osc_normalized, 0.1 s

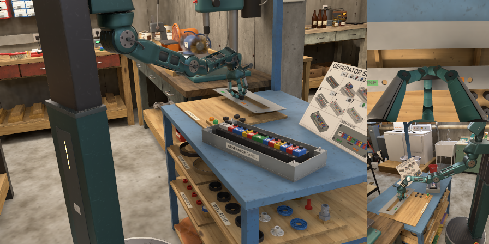R 765 18 79, 24 -10 -97, -78 -62 -13, 6, tips 0 -6 152, 6 3 152, -19 11 150. Base. Camera -603 -1105 576, 62 71 -34, 74 -67 -6

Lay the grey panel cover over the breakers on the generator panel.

[-0.006, 0.002, 0.062, 0.000, 0.000, 0.000, 0.59, 0.000, 0.000, 0.000, 0.000, 0.000, 0.000, 0.000, 0.000, 0.000, 0.000, 0.000, 0.000]
